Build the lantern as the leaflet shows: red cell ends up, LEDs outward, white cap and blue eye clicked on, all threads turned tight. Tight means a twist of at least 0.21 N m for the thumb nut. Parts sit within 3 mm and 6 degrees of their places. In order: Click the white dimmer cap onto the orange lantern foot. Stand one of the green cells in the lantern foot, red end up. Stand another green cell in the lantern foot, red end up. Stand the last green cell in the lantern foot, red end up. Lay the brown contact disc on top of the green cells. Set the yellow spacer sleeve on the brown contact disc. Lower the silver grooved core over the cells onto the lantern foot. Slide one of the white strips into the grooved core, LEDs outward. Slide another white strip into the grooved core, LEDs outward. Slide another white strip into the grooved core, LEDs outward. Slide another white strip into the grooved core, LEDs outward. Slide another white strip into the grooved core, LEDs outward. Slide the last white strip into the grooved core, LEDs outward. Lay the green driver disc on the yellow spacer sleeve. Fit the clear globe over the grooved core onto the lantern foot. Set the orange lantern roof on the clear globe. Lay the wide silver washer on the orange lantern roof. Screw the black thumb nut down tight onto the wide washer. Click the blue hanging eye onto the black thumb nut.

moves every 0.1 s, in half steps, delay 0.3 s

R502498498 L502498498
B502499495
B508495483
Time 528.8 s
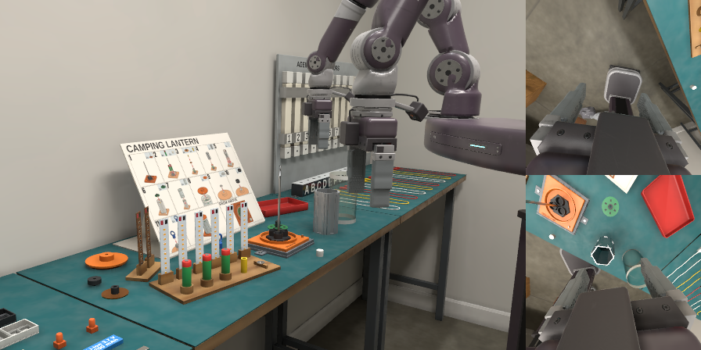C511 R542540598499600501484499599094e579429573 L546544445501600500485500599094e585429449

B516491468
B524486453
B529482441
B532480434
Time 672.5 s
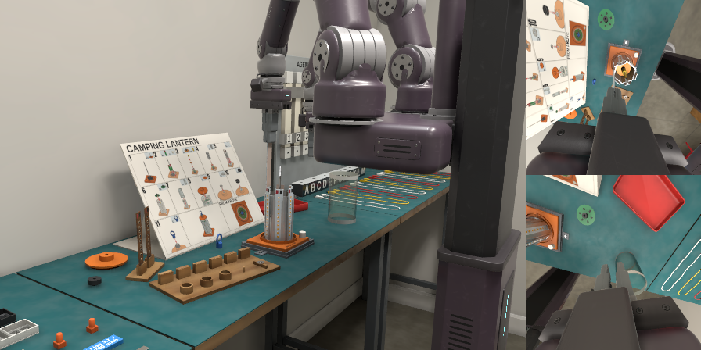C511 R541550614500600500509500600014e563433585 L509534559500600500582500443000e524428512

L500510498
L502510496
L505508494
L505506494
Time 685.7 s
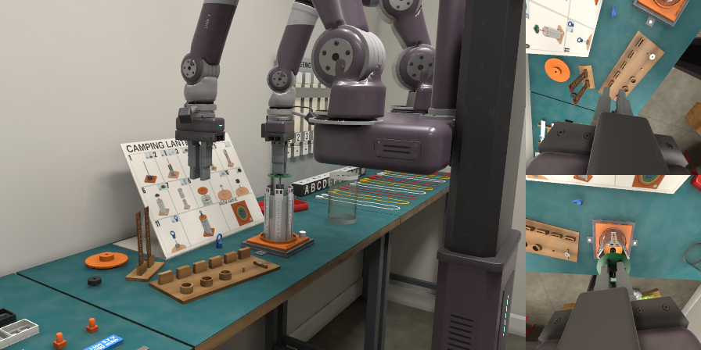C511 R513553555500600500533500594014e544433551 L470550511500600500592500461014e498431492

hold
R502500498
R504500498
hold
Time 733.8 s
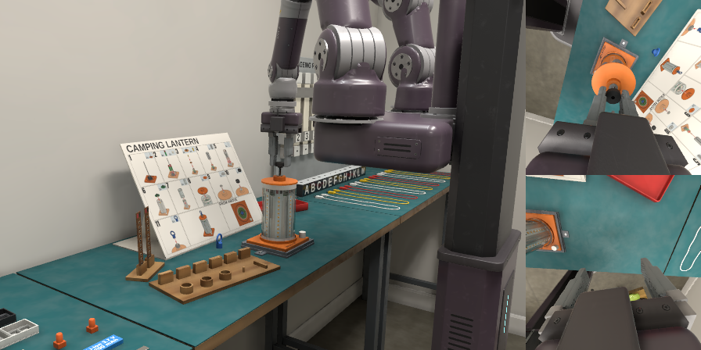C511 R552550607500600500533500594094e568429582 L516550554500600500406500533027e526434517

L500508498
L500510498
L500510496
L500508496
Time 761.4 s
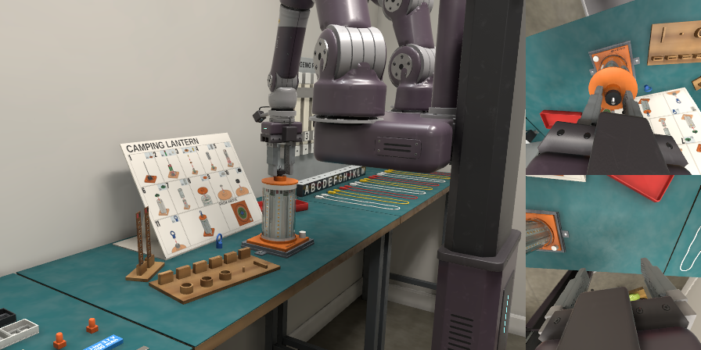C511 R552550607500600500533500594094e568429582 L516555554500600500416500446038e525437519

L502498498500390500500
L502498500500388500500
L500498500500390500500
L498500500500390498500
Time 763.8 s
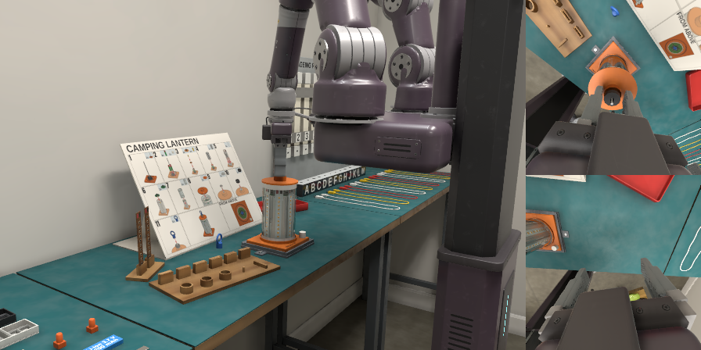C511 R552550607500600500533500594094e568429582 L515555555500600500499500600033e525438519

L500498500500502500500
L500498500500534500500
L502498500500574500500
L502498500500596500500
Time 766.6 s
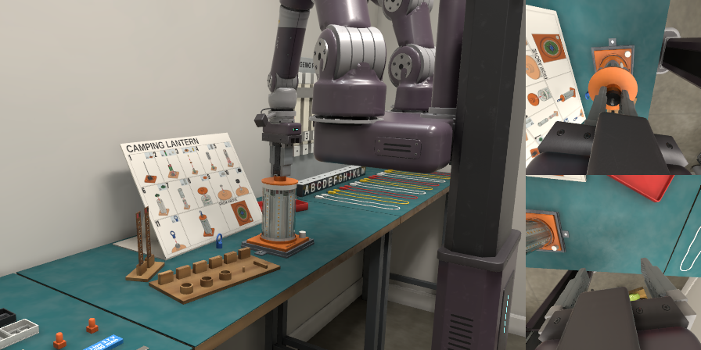C511 R552550607500600500533500594094e568429582 L516555555500600500569499428025e525438519

L500498498500498500511
hold
hold
L500488496
L500472496
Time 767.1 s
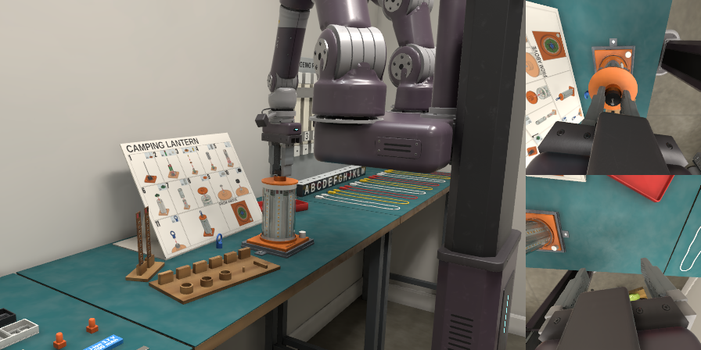C511 R552550607500600500533500594094e568429582 L516555555500600500569499428036e525438519

L498452496
L492432495500498500500
L465458492500492500500
L427512488500486500500
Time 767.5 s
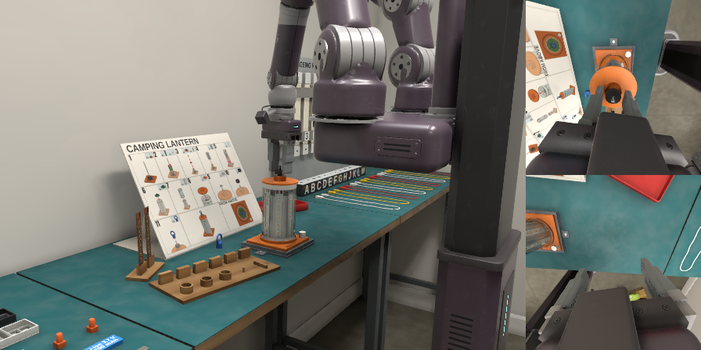C511 R552550607500600500533500594094e568429582 L516551555500600500570499428036e525434516

L403556485500480500500
L397574484500474500500
L403584485500472502500
L411590484500470502500
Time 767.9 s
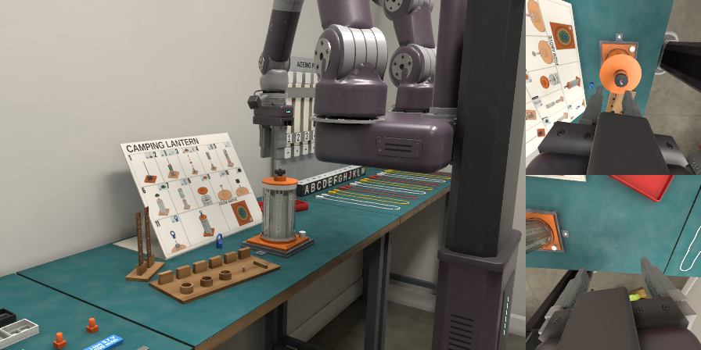C511 R552550607500600500533500594094e568429582 L505547553501600500575499434036e518435515

L427592486502472502500
L445594488502478504500
L465582492502484504500
L482560496502490502500
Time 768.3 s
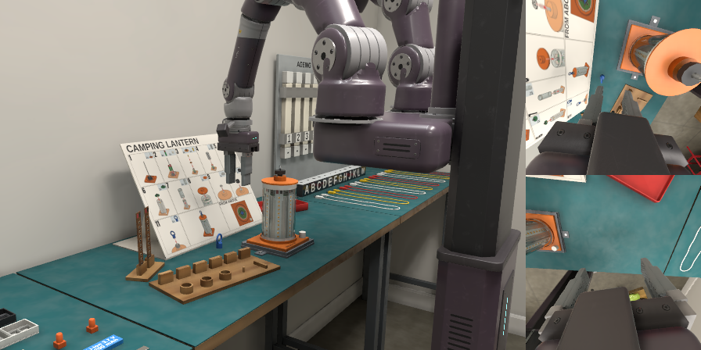C511 R552550607500600500533500594094e568429582 L485565551502600499587498451036e503451520

L494534497
hold
L500502496
hold
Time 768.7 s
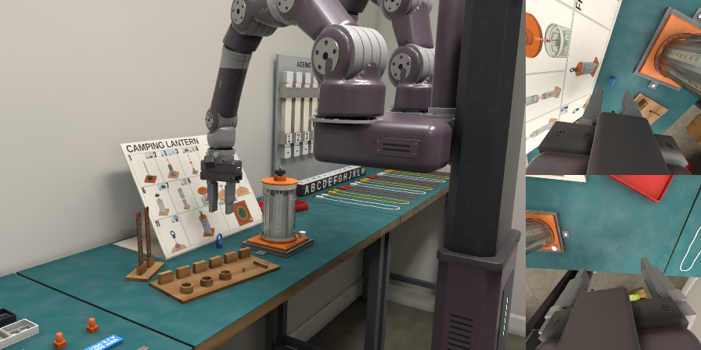C511 R551550607500600500533500594094e568429582 L479581550501600500592499460036e498463522

L500500498500500500486
L500508498500498500500
L498522496
L499540494500498500500
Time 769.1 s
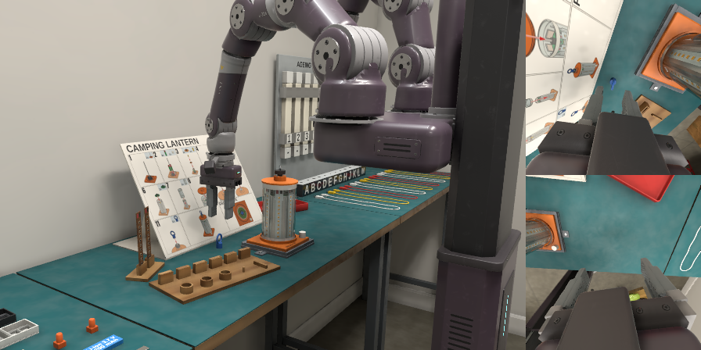C511 R552550607500600500533500594094e568429582 L479582550500600500592500460036e498463522

L499556494500498500500
L500556496
L500544498
L500526498
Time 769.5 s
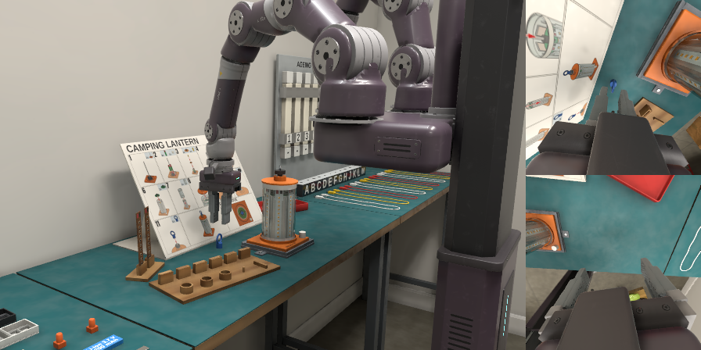C511 R552550607500600500533500594094e568429582 L478589549501600500592499462022e496471524

L500508498
L502500498
hold
L500498498
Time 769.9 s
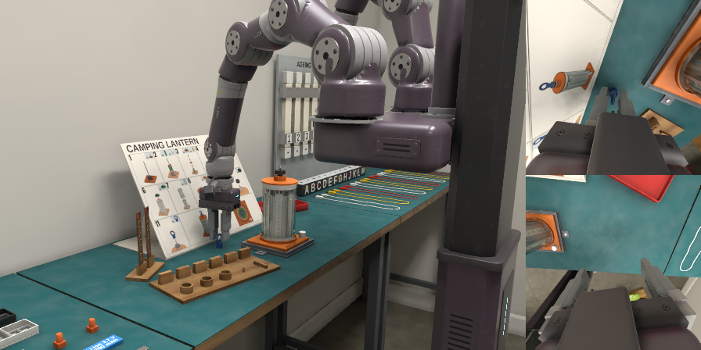C511 R552550607500600500533500594094e568429582 L478597549501600500592499462022e495477525

hold
hold
L500498500
hold
L500498498
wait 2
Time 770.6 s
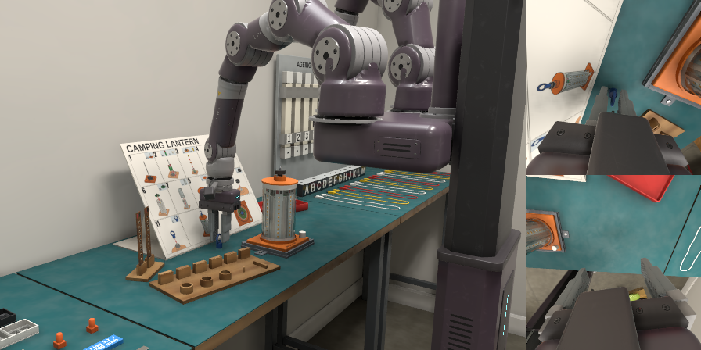C511 R552550607500600500533500594094e568429582 L478597550500600500592500462022e495477525

L500498498500500500478
hold
hold
hold
L500494498
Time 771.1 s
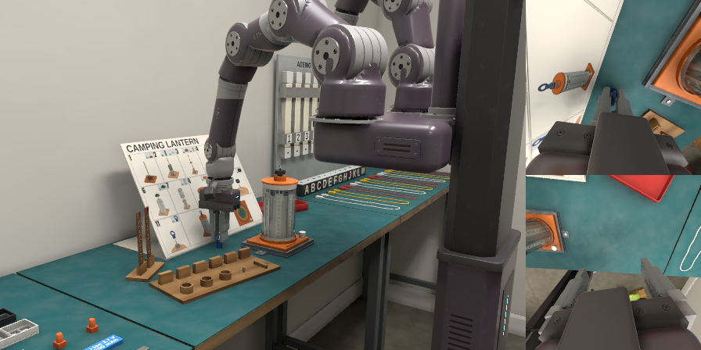C511 R552550607500600500533500594094e568429582 L478597549500600500592500462004e495477525

L502478498
L504456498
L508426499500502500500
L516402500500506500500
L532386502500510500500
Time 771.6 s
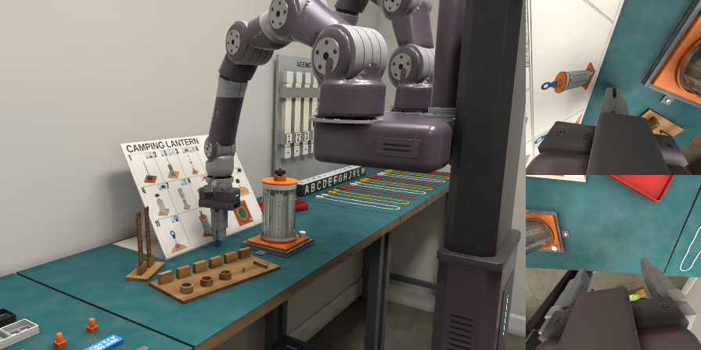C511 R552550607500600500533500594094e568429582 L478594550500600500592500462004e496472524

L548380505498512500500
L565388509498512498500
L579392515498512498500
L589402516498512498500
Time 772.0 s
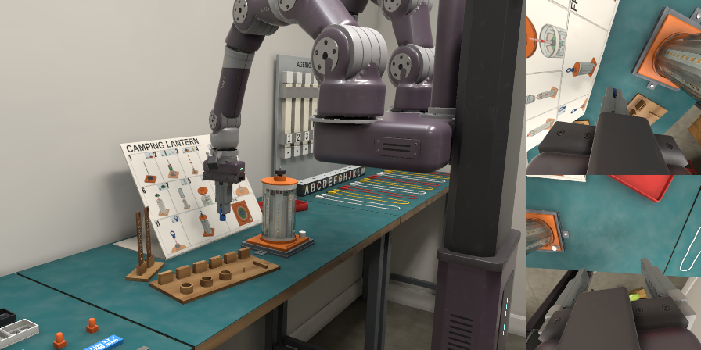C511 R552550607500600500533500594094e568429582 L483573550499600501590501457004e504452520

L595412517498512498500
L595424517498510498500
L587438514500508498500
L565468509500506498500
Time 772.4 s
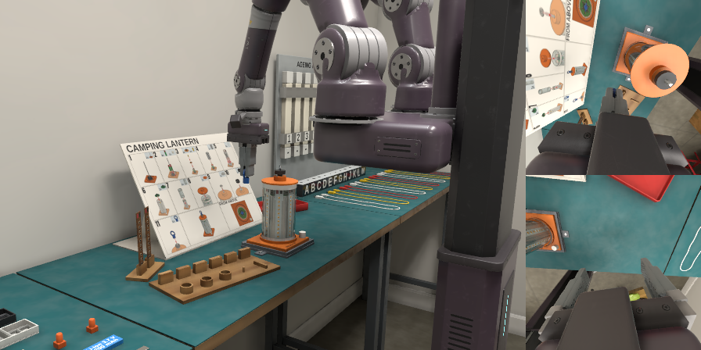C511 R552550607500600500533500594094e568429582 L500550554499600500586501449004e519435515

L542494505
L520502502
hold
hold
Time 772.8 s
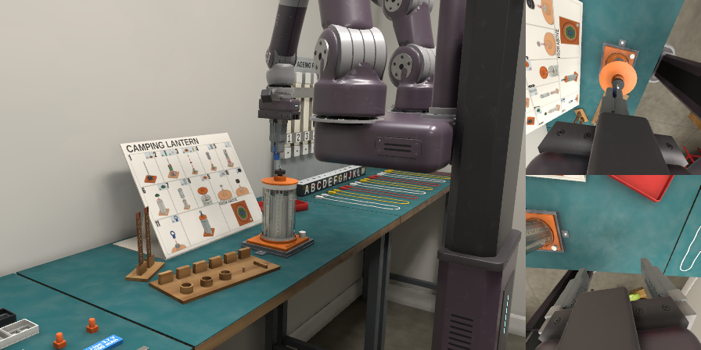C511 R552550607500600500533500594094e568429582 L516540556499600500583501445004e527430513

hold
hold
L500498498
hold
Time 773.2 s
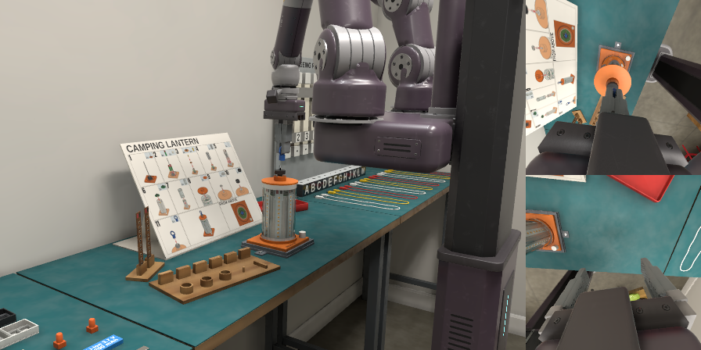C511 R552550607500600500533500594094e568429582 L517541557500600500583500445004e528430513

hold
L502500496
hold
hold
hold
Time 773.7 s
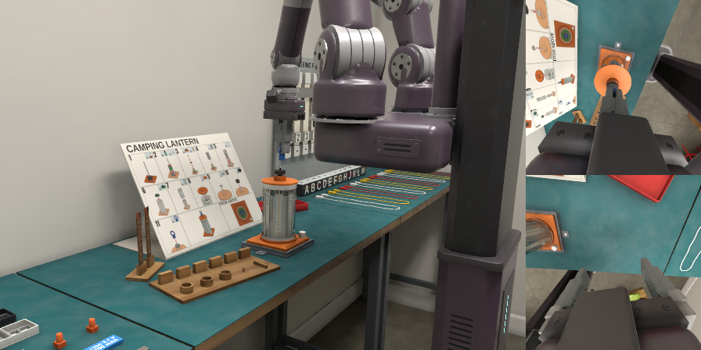C511 R552550607500600500533500594094e568429582 L517541557500600500583500445004e528430513

L498500496
L497504494
L497506492
L497508492500502500500
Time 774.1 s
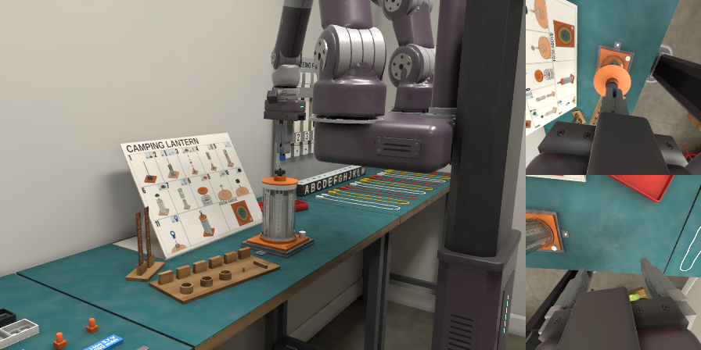C511 R552550607500600500533500594094e568429582 L517541557500600500583500445004e528430513

L497508492
L499508492
L499508494
L498510496
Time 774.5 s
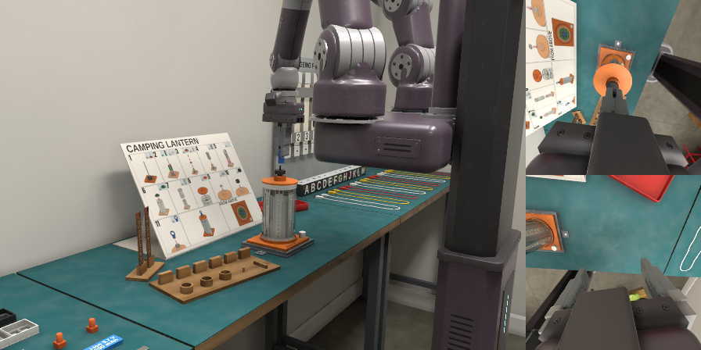C511 R552550607500600500533500594094e568429582 L517543556500600500583500444004e527431514

L500510496
L500508498
L500506498
L500506498
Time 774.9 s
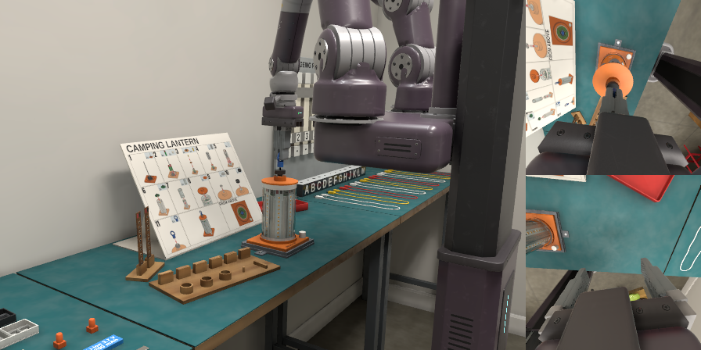C511 R552550607500600500533500594094e568429582 L516545555500600500583500444004e526432515

hold
hold
L500510496
L500516496
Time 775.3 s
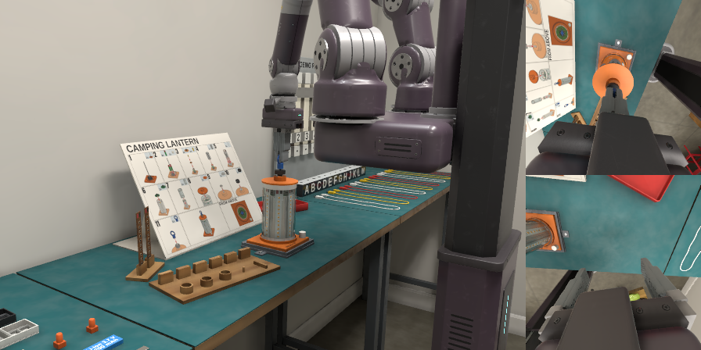C511 R552550607500600500533500594094e568429582 L516546555500600500583500444004e526432515

L500520496
L502524496
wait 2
L502518496
L502510496
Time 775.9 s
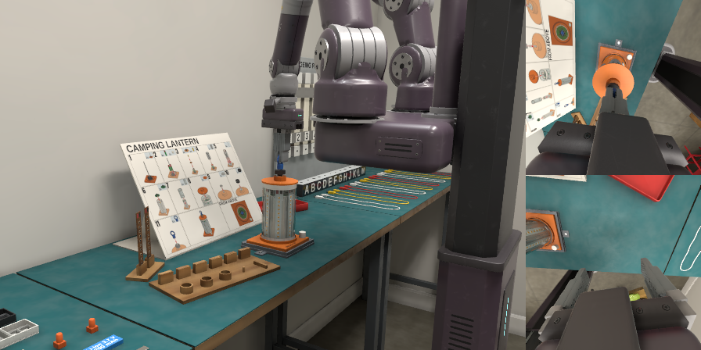C511 R552550606500600501533500594094e568429582 L516546555499600500583501444004e526433516

L502504496
L502498496
hold
hold
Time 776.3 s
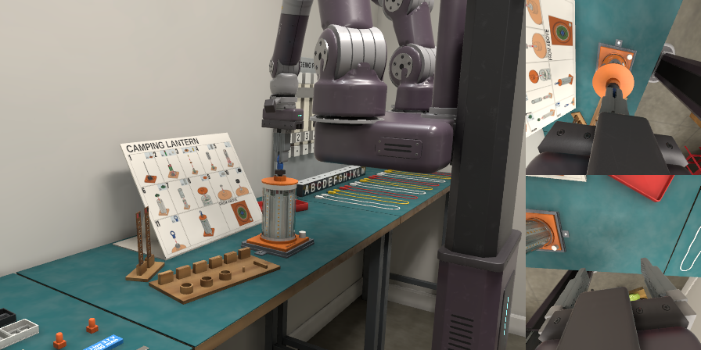C511 R552550607500600500533500594094e568429582 L516546555500600500583500444004e526432515

hold
hold
hold
L502496498
hold
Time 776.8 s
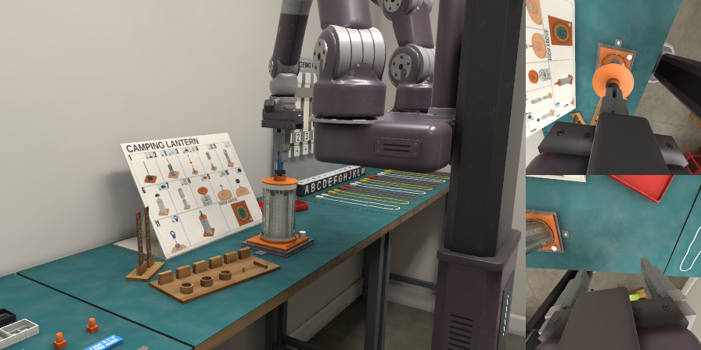C511 R552550607500600500533500594094e568429582 L516546555500600500583500444004e526432515

hold
L500498496
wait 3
L500498498500500500500
hold
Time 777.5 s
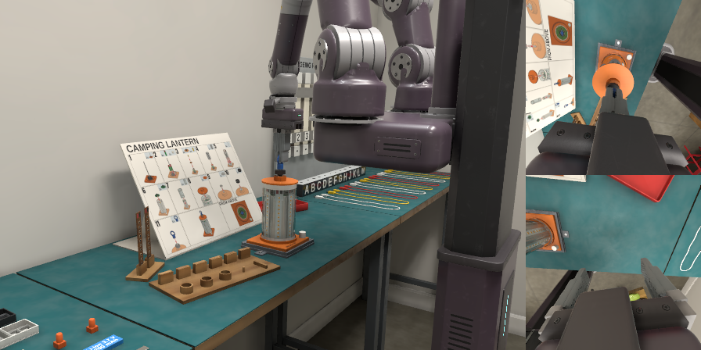C511 R552550607500600500533500594094e568429582 L516546555500600500583500444004e526432515

hold
hold
L500498496500500500510
hold
hold
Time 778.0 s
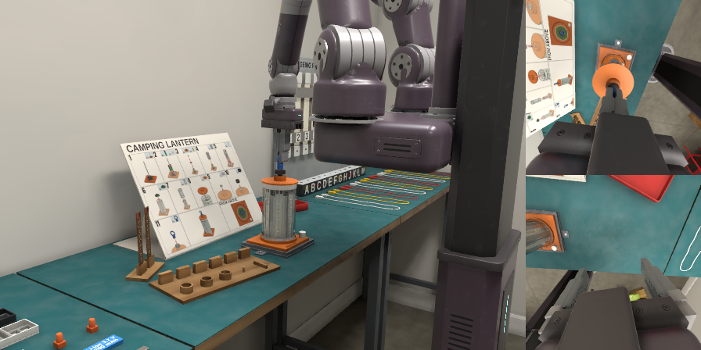C511 R552550607500600500533500594094e568429582 L516546555500600500583500444004e526432515

hold
L500494498
L502480498
L499464490
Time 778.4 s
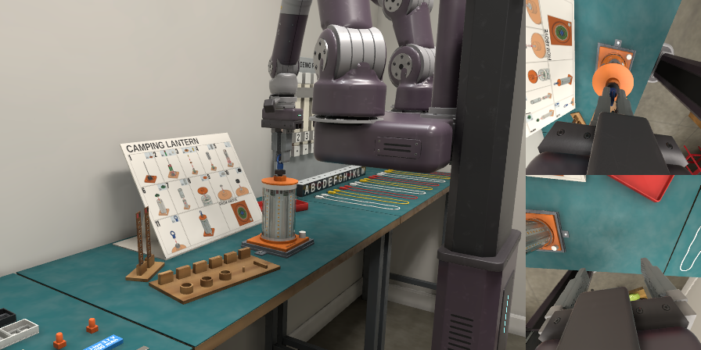C511 R552550607500600500533500594094e568429582 L516546555500600500583500444014e526432515

L488452464500498500500
L473450435500494500500
L462466405500492500500
L454484386498488500500
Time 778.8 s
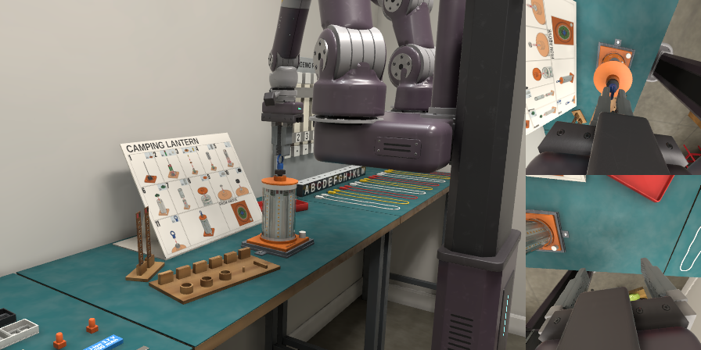C511 R552550607500600500533500594094e568429582 L515539553500600500583500445014e527427510

L451496380498486502500
L449498380498486502500
L451500380498486502500
L451504380498488502500
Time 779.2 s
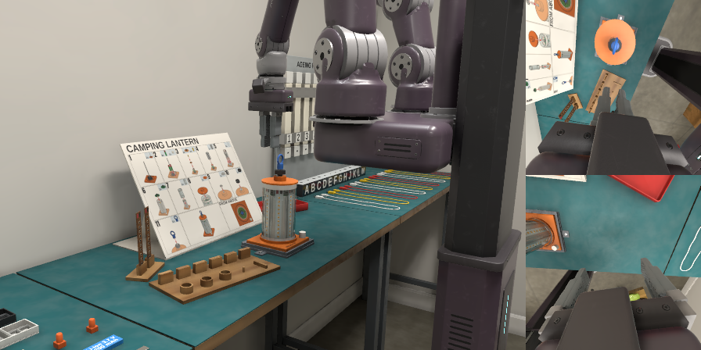C511 R552550607500600500533500594094e568429582 L505535531500600501588500452014e524420494

L454512386498490502500
Re500500498 L461518403498492502500e469498474
L475522435496494502500
L486524464
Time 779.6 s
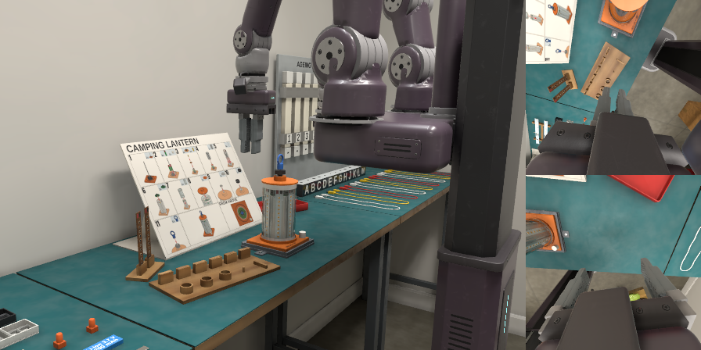C511 R552550607500600500533500594094e568429582 L495536506500600501592500460014e521418482

L494516483
hold
hold
L502498498
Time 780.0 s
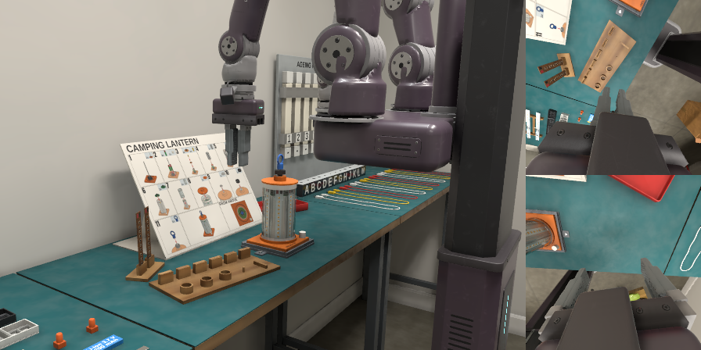C511 R551550607500600500533500594094e568429582 L491540497500600500593500462014e515419481

hold
hold
hold
hold
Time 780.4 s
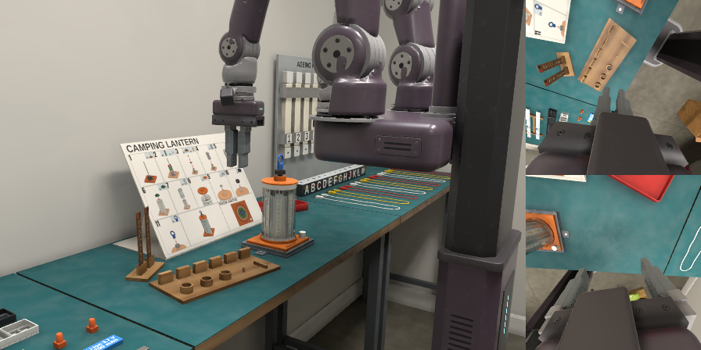C511 R552550607500600500533500594094e568429582 L491540497500600500593500462014e515419481

hold
hold
hold
hold
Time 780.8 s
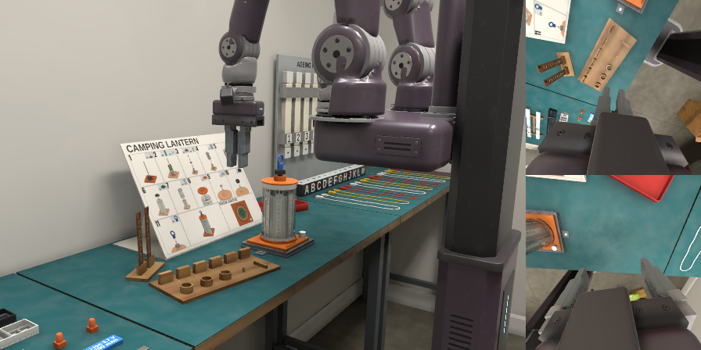C511 R552550607500600500533500594094e568429582 L491540497500600500593500462014e515419481

hold
hold
hold
hold
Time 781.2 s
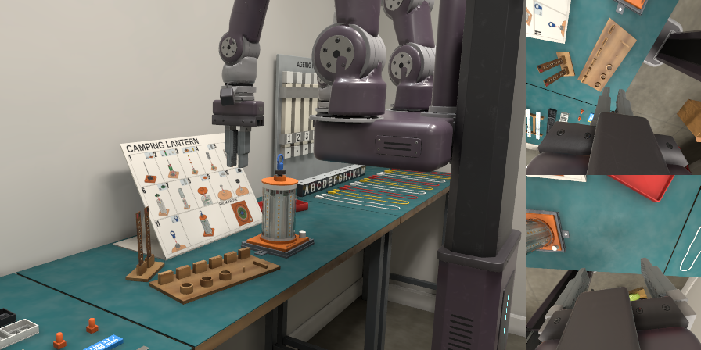C511 R552550607500600500533500594094e568429582 L491540497500600500593500462014e515419481

done
